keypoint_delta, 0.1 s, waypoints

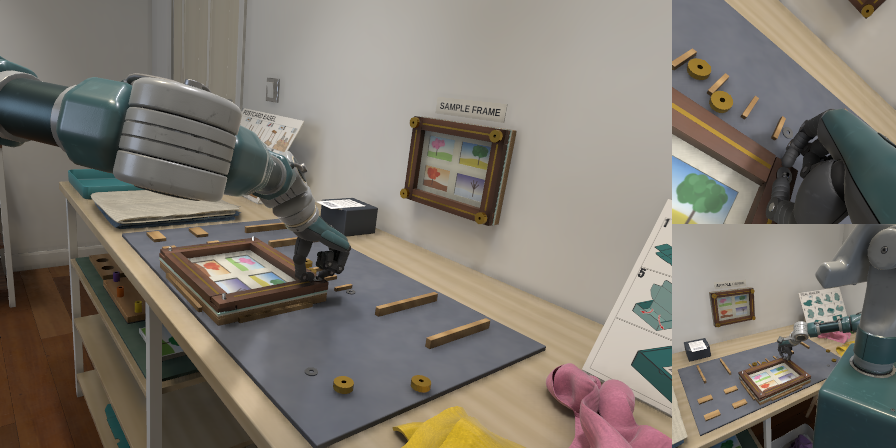R 0 345 826, 0 100 0, 80 0 61, 5, tips 18 32 107, 19 59 108, 7 45 64, -10 42 58, -22 41 52. Base. Camera 1188, 3 27 96, 100 -10 0

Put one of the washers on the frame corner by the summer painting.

R500498499496500500504500505t500497500i500503500m500500500r500499501l500500500 B500500500
